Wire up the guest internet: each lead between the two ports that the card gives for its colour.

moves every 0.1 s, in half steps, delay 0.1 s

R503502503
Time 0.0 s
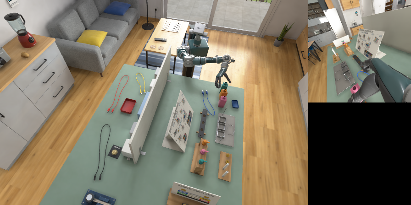C553 R652796524536565434411505455096t515488623i521606624m504606625r487607622l472604602e583782590

Rm500498500
Ri498500500m500481499r500489501l500498501
R503500503i496500500m500456485r500458494l502476507
Ri495500500m502445462r502437467l506446496
Rm502459456r503449447l507439468
Ri498500500m502483469r502477457l505461455
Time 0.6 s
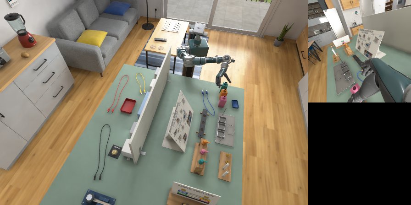C553 R652796524536565434411505455076t515488623i517605624m505552599r488550602l476562606e583782590

Rm501496487l501489465
Rm500499494l500500486
Rm500500496r500500498l501500496
Rm500500497r500500498l501500498 B500503497
Rr500500498l501500498 B501511490
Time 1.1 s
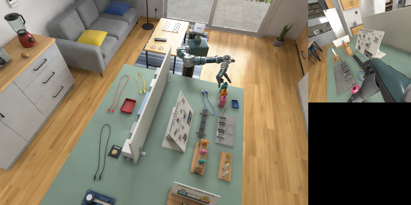C553 R652796524536565434411505455072t515488623i515605624m506544576r490539570l479538563e583782590

Rr500500498 B503523480
Rl500500499 B505535470
Rr500500498 B506546460
Rr500501499l500501499 B508554452
Rr500501499 B509561446
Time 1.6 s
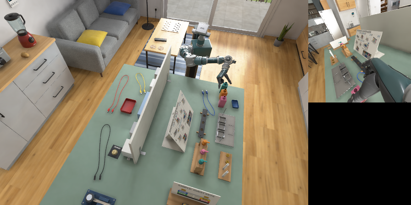C553 R652796520531565431407505462072t515488623i515605624m506544575r490539567l479538561e589782592

B510566441
B509570435
B511571433
B511568438
B511564443
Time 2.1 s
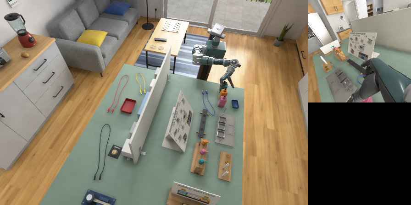C553 R652796512516566426402504482072t515488623i515606624m506544575r490540567l479539560e598782596

B510559448
B509553453
B507544460
B504533469
B503522480
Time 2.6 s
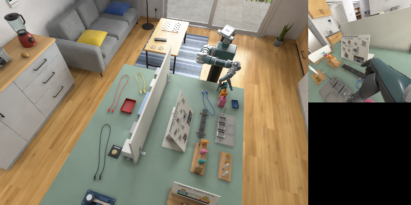C553 R647794508503564424400505501072t515488623i515606624m506544575r490540567l479539560e611782597

B502512491
hold
hold
hold
hold
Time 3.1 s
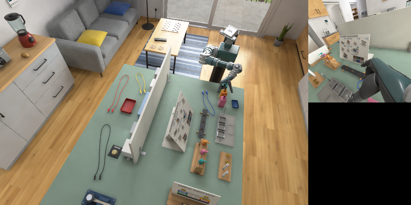C553 R647796503500566424400505504072t515488623i515606624m506544575r490540567l479539560e617783595

hold
R499506499501494501500t500504501i500497501 B500500500
R490516495503488500500t500509502i500491502
R478530491506478500500t500511501i500489501
R469544485508468503500t500513500i500488500
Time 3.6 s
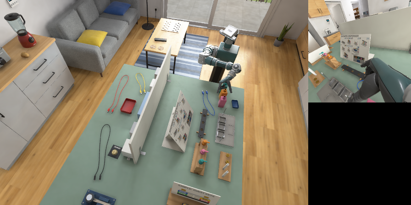C553 R646798503504567426400504499062t515494625i516599626m506544575r490540567l479539560e612785596

R460556480510458505500t500510500i500489500
R457562477513452505500t500511500i500488500
R456564476511450506500t500513500i500487500e435542530
R457564474511450506500t500512500i500488500
R458566476511450509500t500510500i500488500
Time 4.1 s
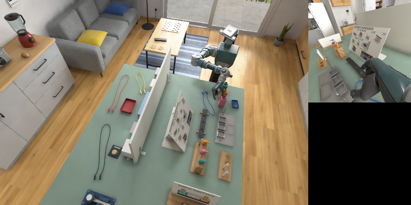C553 R637812498525573437406503466037t515510625i516581625m506544575r490540567l479539560e599794601

R457566474511450509500t500509500i500488500
R457566474508450509500t500509500i500495500
R457564474507450510500t500505500i500498500
R463560477505454512500t501510498i501487497m500500499r500500498l500500499
R468550480504460510500t500501500i500498500m500500499r500500499l500500499
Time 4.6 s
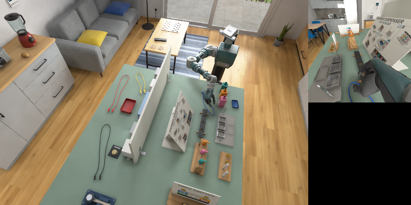C553 R627829492543580459430501429016t515525625i516568626m506544575r490540567l479539560e591806605

R479536486504472507500t500507498i500494498
R488524492503482506500t499499500i499505501m500500501r500500501l500500501
R497510497
hold
hold
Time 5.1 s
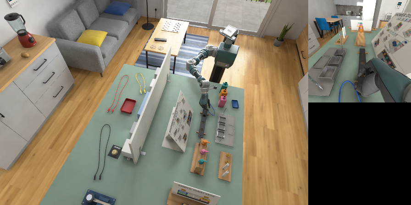C553 R621838489546584471447500415010t515529624i515564625m506544575r490540566l478539560e591811604

hold
hold
hold
R506498503
R506498503500498500500
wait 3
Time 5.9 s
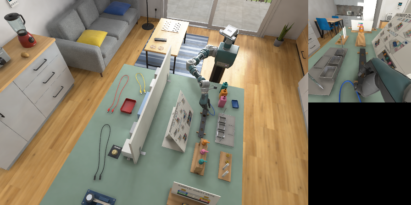C553 R621838489547584472448500415011t515528624i515565625m506544575r490540566l478539560e591811604

R509508497
R514518492500498500500e512506489
R526534484500496500500e519510482
R530542480500494500500
R533546480500494500500
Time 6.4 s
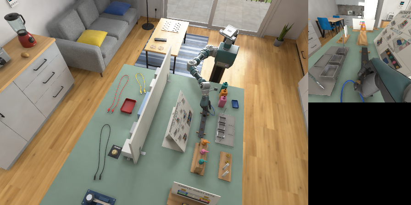C553 R625843487547584473450500414011t515528624i515565625m506544575r490540566l478539560e593812603

R526544484500496500500
R519534491
R513526496
R510518499
R507510499
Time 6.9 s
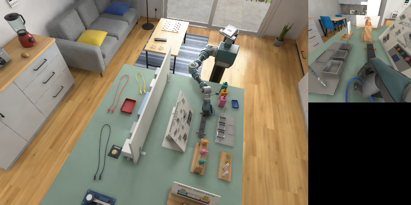C553 R630852483548584474452500412011t515528624i515565625m506544575r490540566l478539560e597818599

R503504500
hold
hold
hold
R503498500t500501500i500498500
R503496500499498501500t500503500i500496500
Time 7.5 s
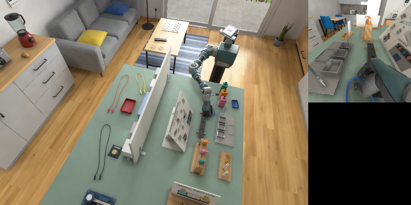C553 R630853483548584474452500412011t515528624i515565625m506544575r490540566l478539560e598818599

R503496500
Rt500503500i500496500
R501496501t500503500i500496500
R503490503i501496500
R501478507t500503500i501495500
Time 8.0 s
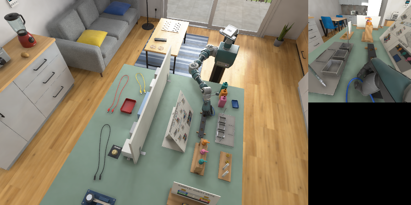C553 R630853483548584474453500412004t515532624i516559625m506544575r490540566l478539560e598818599

R499466514i501496500
R498450527t500503500i500496500
R497440538t500503501i500495500
R495430548i500495500e466464528
R495428556t500504500i501494499e463460534
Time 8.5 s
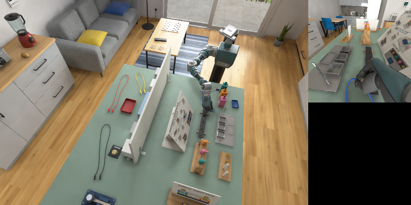C553 R628840490548584473452499412000t515536625i516553626m506544575r490540566l478539560e592812604

R498426562t500506499i501494498e463462540
R499426566t500507499
R500428568i500499500
R500428571t500507498i501492498m500500499r500500499l501500499
R501428572t501513495i503484494m500500497r500500497l501500497
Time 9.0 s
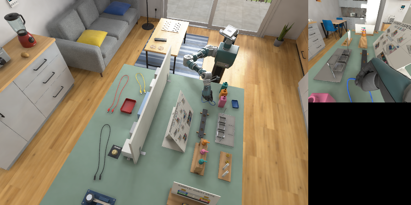C553 R627822507548584473452499412000t515538625i516553626m506544575r490540566l479539560e582803615

R503428571t502519492i504479491
R502428569m500500497r500500497l501500497e479466542
R502430569m500500497r500500497l501500497e481466542
R502436564m500500497r500500497e483472540
R502446555m500500497r500500497l500500498
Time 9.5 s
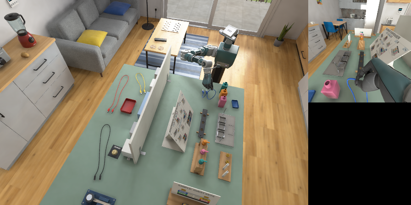C553 R627805523548584473452499412000t515538625i516552626m506544570r490540562l479539555e577797624

R503460538m500500497r500500497l500500498
R503474524m500500497l500500498
R502488511m500500497r500501498l500501498
Rm500500497r500501498
Rl500501499
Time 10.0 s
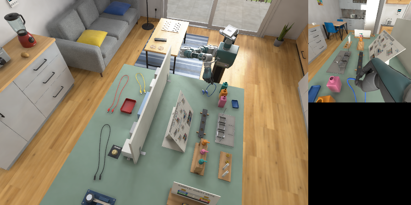C553 R627798530548584474453499412000t515538625i516552626m506544565r490540558l479540552e576793629

Rm500501498r500501499l500501499
hold
R504494502r499501499l500501499
R504484502r499501499e500484500
R504470502r500502499e499470501
R504460502e499460501
R503452500e500458500
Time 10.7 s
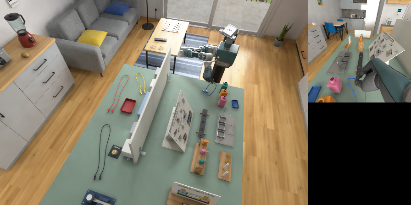C553 R627795530548584474453500412000t515538625i516552626m506545563r490542556l478542551e576790629

R503446500e501454499
R503446500e501454499
R503452503e500458500
R501458501e500462500
R501460501e500464500
